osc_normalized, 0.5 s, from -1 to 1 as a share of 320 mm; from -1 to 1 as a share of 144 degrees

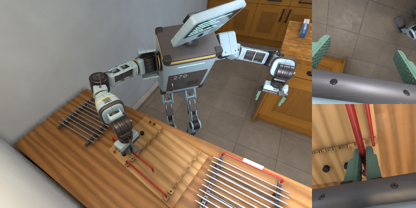R 537 -435 984, 0 0 -100, 63 -77 0, 9. L 399 402 980, -1 0 -100, -64 -76 1, 110. Base. Camera 1002 -342 1754, -70 9 -71, 20 98 -8

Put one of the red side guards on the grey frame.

[-0.295, -0.323, 0.000, 0.000, 0.002, 0.014, 1.00, 0.000, 0.000, 0.000, 0.000, 0.000, 0.000, -1.00, 0.000, 0.000, 0.000]
